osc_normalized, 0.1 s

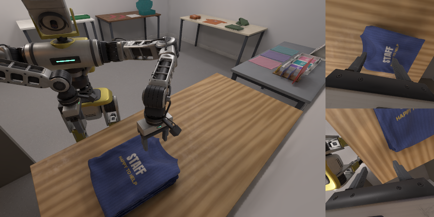R 330 25 1052, 0 0 -100, 100 4 0, 73. L 524 302 1070, 0 -1 -100, 29 -96 1, 72. Base. Camera 864 219 1540, -72 23 -65, 29 96 2

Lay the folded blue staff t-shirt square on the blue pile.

[0.000, 0.000, 0.000, 0.000, 0.000, 0.000, -0.32, 0.000, 0.000, 0.000, 0.000, 0.000, 0.000, -0.31, -0.120, 0.000, 0.000]
